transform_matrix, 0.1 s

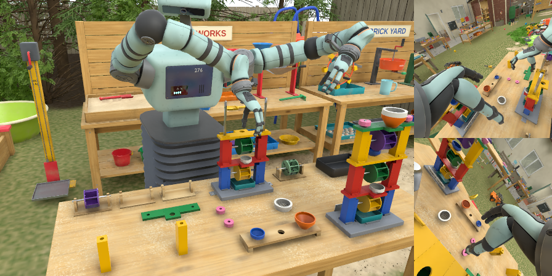R 453 93 259, -1 -4 -100, 100 9 -1, 65, tips 13 0 105, 18 78 105, 3 78 105. L 476 333 381, -27 -42 -87, -84 54 0, 81, tips 13 10 103, 18 -89 104, 3 -90 105. Base. Camera 1275 -373 594, -87 34 -37, 36 93 1
right matrix: -0.092 0.996 -0.008 0.453 0.995 0.092 -0.045 0.093 -0.044 -0.012 -0.999 0.259; gripper: 0.065; thumb: 0.013 0.000 0.105; index: 0.018 0.078 0.105; middle: 0.003 0.078 0.105
left matrix: -0.471 -0.840 -0.270 0.476 -0.728 0.543 -0.420 0.333 0.499 -0.001 -0.867 0.381; gripper: 0.081; thumb: 0.013 0.010 0.103; index: 0.018 -0.089 0.104; middle: 0.003 -0.090 0.105
base: 0.000 0.000 0.000

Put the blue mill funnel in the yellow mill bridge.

right matrix: -0.153 0.988 -0.001 0.499 0.988 0.153 -0.035 0.079 -0.034 -0.006 -0.999 0.237; index: 0.018 0.079 0.105
left matrix: -0.471 -0.840 -0.271 0.476 -0.727 0.543 -0.420 0.333 0.500 -0.001 -0.866 0.381
